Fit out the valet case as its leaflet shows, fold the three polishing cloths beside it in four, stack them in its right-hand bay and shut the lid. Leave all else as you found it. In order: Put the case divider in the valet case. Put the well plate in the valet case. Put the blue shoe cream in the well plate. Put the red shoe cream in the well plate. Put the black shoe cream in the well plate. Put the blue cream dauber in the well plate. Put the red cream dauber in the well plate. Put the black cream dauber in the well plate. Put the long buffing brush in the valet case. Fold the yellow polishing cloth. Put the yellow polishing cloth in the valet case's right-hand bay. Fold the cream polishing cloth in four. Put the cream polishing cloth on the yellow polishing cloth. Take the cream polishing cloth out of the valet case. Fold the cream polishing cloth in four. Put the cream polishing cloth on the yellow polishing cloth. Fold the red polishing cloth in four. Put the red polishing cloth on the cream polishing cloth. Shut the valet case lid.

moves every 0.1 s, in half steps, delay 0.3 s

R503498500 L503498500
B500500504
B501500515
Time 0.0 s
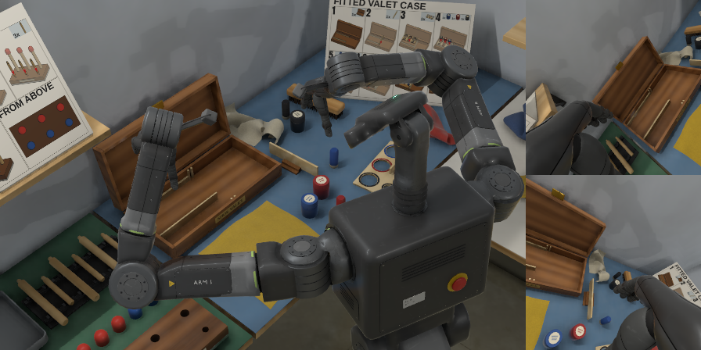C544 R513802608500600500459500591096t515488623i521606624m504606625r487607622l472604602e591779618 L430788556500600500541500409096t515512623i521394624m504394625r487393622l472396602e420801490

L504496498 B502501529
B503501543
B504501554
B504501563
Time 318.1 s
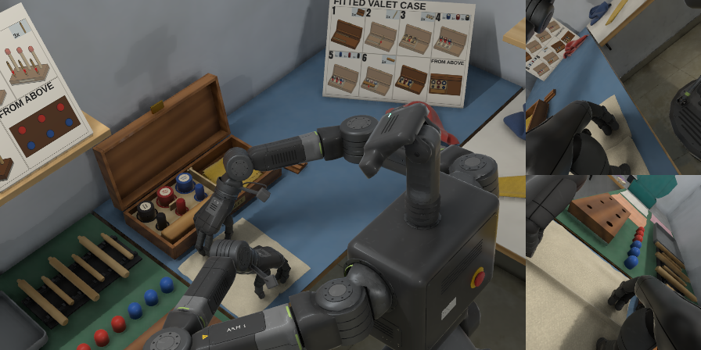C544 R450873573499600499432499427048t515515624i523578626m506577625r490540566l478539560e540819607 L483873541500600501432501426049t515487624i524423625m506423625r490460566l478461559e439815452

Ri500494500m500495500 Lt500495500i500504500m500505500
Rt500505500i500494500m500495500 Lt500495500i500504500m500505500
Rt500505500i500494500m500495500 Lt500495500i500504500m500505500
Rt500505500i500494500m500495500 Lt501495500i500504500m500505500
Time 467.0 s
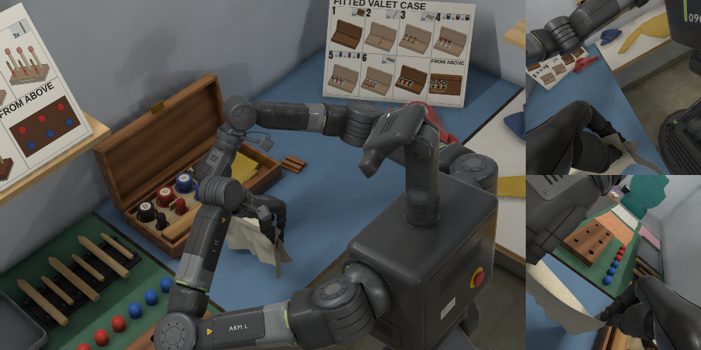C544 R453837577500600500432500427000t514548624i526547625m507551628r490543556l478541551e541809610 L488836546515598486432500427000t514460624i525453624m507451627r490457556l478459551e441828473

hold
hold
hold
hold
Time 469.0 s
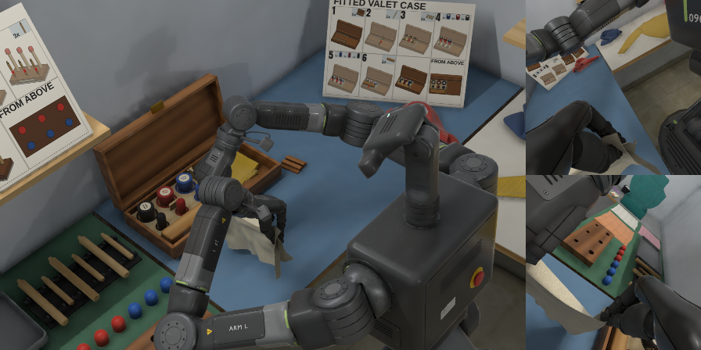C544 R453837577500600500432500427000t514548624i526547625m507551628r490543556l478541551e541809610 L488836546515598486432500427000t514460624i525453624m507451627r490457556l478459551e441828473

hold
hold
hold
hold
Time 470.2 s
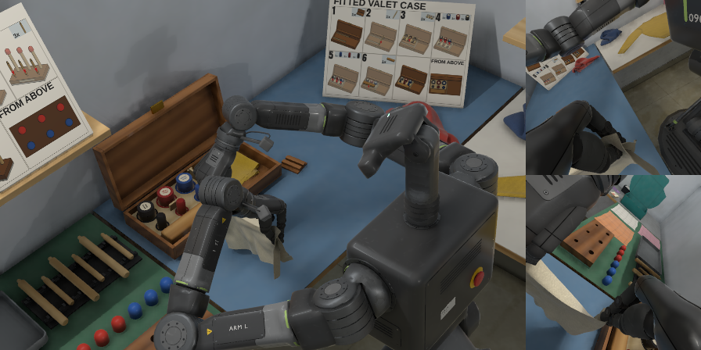C544 R453837577500600500432500427000t514548624i526547625m507551628r490543556l478541551e541809610 L488836546515598486432500427000t513460624i525453624m507451627r490457556l478459551e441828473

hold
hold
hold
hold
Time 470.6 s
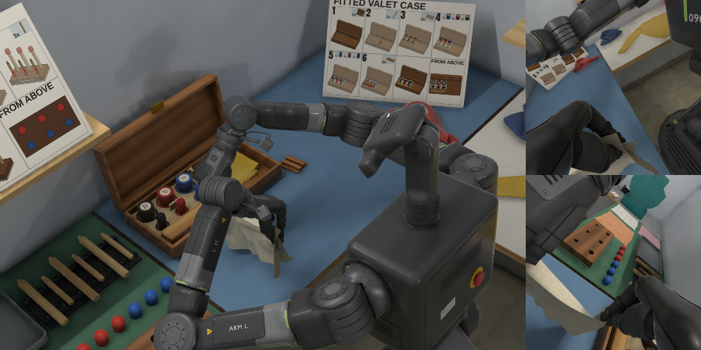C544 R453837577500600500432500427000t514548624i526547625m507551628r490543556l478541551e541809610 L488836546515598486432500427000t513460624i525453624m507451627r490457556l478459551e441828473

hold
hold
hold
hold
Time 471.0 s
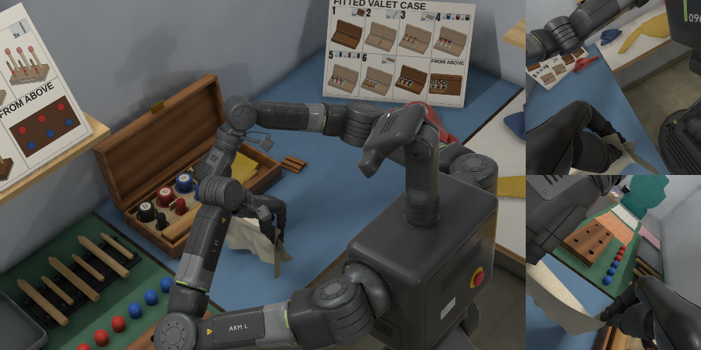C544 R453837577500600500432500427000t514548624i526547625m507551628r490543556l478541551e541809610 L488836546515598486432500427000t513460624i525453624m507451627r490457556l478459551e441828473

hold
hold
hold
hold
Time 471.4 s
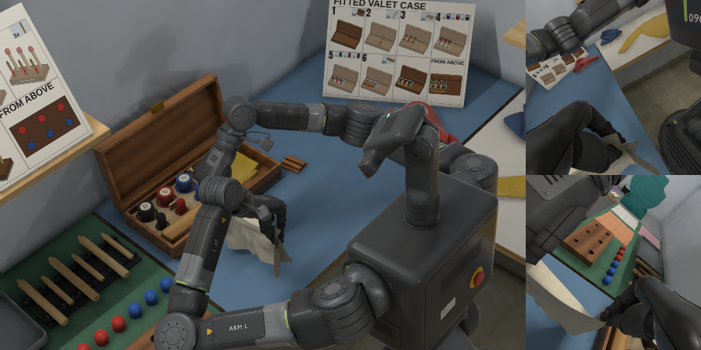C544 R453837577500600500432500427000t514548624i526547625m507551628r490543556l478541551e541809610 L488836546515598486432500427000t513460624i525453624m507451627r490457556l478459551e441828473

hold
hold
hold
hold
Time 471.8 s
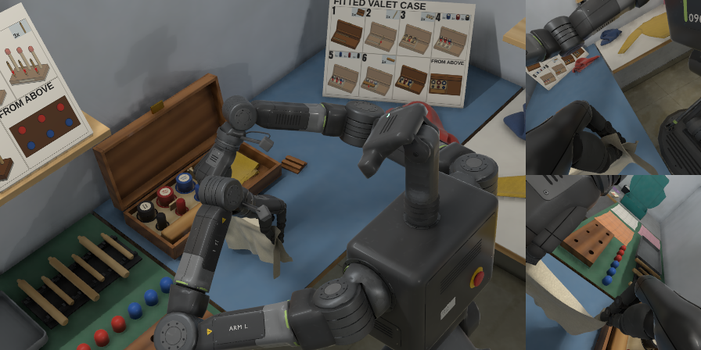C544 R453837577500600500432500427000t514548624i526547625m507551628r490543556l478541551e541809610 L488836546515598486432500427000t513460624i525453624m507451627r490457556l478459551e441828473

hold
hold
hold
hold
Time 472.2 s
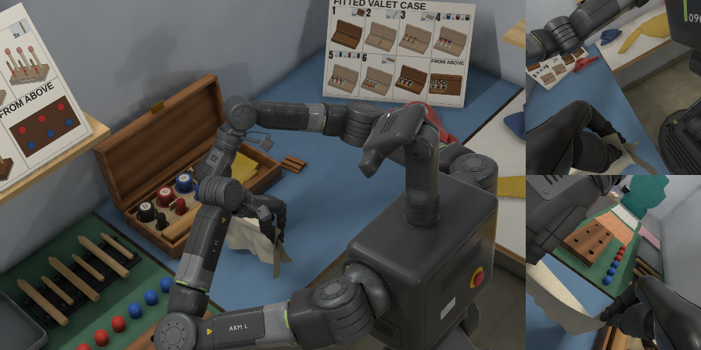C544 R453837577500600500432500427000t514548624i526547625m507551628r490543556l478541551e541809610 L488836546515598486432500427000t513460624i525453624m507451627r490457556l478459551e441828473

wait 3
R503496500502504501500
R503496500506510502500
R503498500508514503500
R503498500509518505500
R503498500513524506500
R503496500515528507500
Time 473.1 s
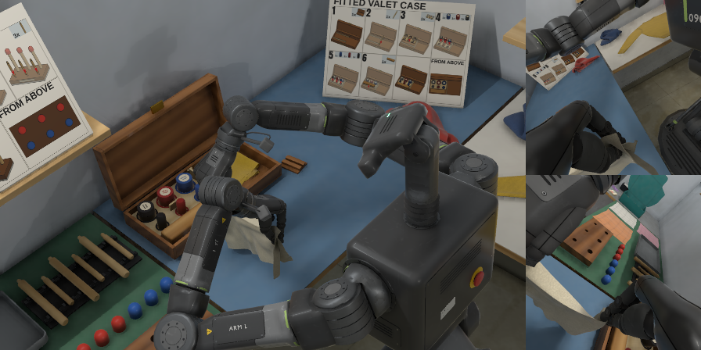C544 R453836577499600501430501429000t514548624i526547625m507551628r490543556l478541551e541809611 L488836546515598486432500427000t513460624i525453624m507451627r490457556l478459551e441828473

R504496498517530508500
R501496498517532508500e508478506
R501498496517530508500
R501498498517530508500
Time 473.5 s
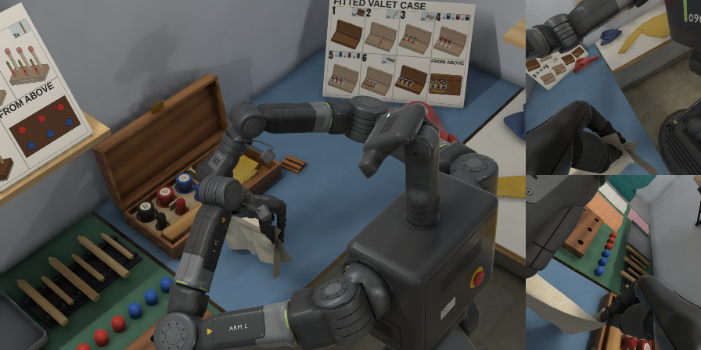C544 R453837577497599510419504441000t514549624i526548625m507551628r490543556l478541551e544808613 L488836546515598486432500427000t513460624i525453624m507451627r490457556l478459551e441828473

R501498498517530508500
R501496498515530510500 L503498500
R500496497517530508500
R501498498515530507500
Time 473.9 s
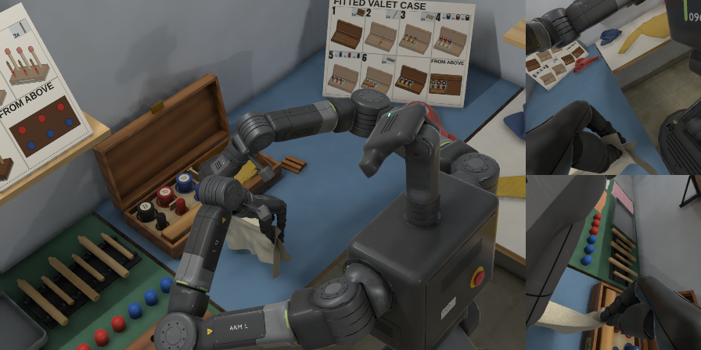C544 R453836577495597523408505461000t514549624i526548625m507551628r490543556l478541551e544803614 L488836546515598486432500427000t513460624i525453624m507451627r490457556l478459551e442828473

R501498498513526506500
R501498498513522506500
R501498498511516506500
R503498500508512503500
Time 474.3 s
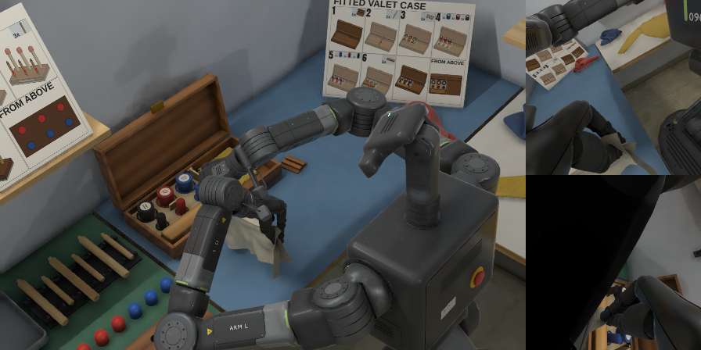C544 R453836578496594535402503482000t514549624i526548625m507551628r490543556l478541551e542801611 L488836546515598486432500427000t513460624i525453624m507451627r490457556l478459551e441828473

hold
hold
hold
hold
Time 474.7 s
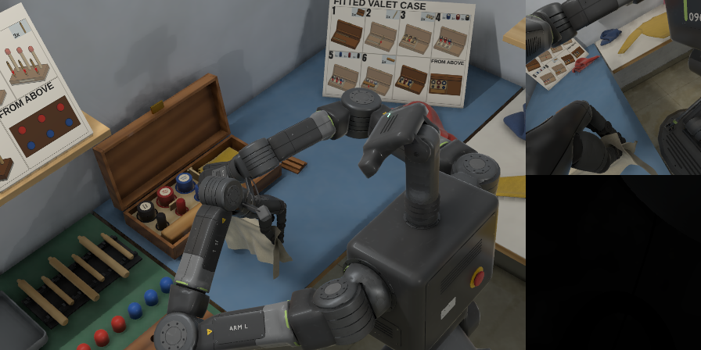C544 R453836578498591542400500495000t514549624i526548625m507551628r490543556l478541551e539800609 L488836546515598486432500427000t513460624i525453624m507451627r490457556l478459551e442828473

hold
hold
hold
hold
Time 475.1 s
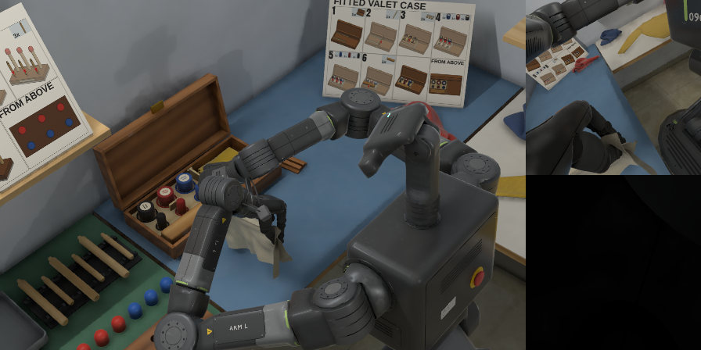C544 R453836578498591542400500496000t514549624i526548625m507551628r490543556l478541551e539800609 L488836546515598486432500427000t513460624i525453624m507451627r490457556l478459551e442828473

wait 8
R503498500497496500500
R503498500494492498500
R503498502492488497500
R505498504491482495500 L504500501502500501500
R505500504487476494500
R505500504485472493500e518506516 L504500501502500504500
